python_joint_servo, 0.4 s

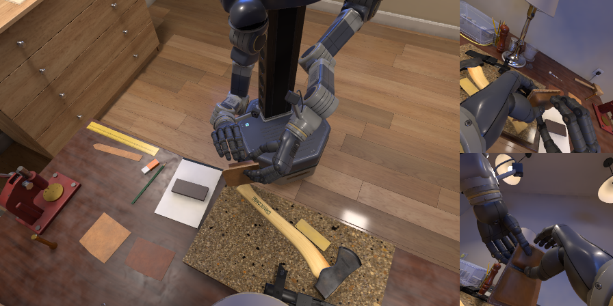R joints 62 17 -29 113 80 -20 -53, 526 -391 958, 99 -7 -14, 13 -9 99, 57, tips 15 11 125, 21 82 125, 4 83 125, -13 84 122, -28 86 109. L joints -53 86 40 33 -7 -55 39, 555 -379 958, -23 -86 -47, -97 22 8, 16, tips 15 -29 124, 22 -61 126, 4 -61 125, -12 -59 121, -28 -58 109. Torso joints 346. Camera 907 -488 1633, -52 10 -85, 30 95 -8
right.servo_j([1.087, 0.298, -0.500, 1.979, 1.401, -0.345, -0.921])
right.gripper.move(0.057)
right.move_thumb(0.015, 0.011, 0.125)
right.move_index(0.021, 0.082, 0.125)
right.move_middle(0.004, 0.083, 0.125)
right.move_ring(-0.013, 0.084, 0.122)
right.move_little(-0.028, 0.086, 0.109)
left.servo_j([-0.928, 1.504, 0.690, 0.571, -0.123, -0.966, 0.684])
left.gripper.move(0.016)
left.move_thumb(0.015, -0.029, 0.124)
left.move_index(0.022, -0.061, 0.126)
left.move_middle(0.004, -0.061, 0.125)
left.move_ring(-0.012, -0.059, 0.121)
left.move_little(-0.028, -0.058, 0.109)
torso.move(0.346)

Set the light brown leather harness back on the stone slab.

right.servo_j([1.064, 0.333, -0.504, 1.931, 1.433, -0.316, -0.955])
right.move_index(0.021, 0.083, 0.125)
right.move_ring(-0.013, 0.084, 0.121)
left.servo_j([-0.929, 1.503, 0.690, 0.572, -0.123, -0.966, 0.684])
left.gripper.move(0.002)
left.move_thumb(0.013, -0.057, 0.113)
left.move_index(0.020, -0.044, 0.120)
left.move_middle(0.005, -0.058, 0.124)
left.move_ring(-0.012, -0.054, 0.119)
left.move_little(-0.028, -0.055, 0.108)
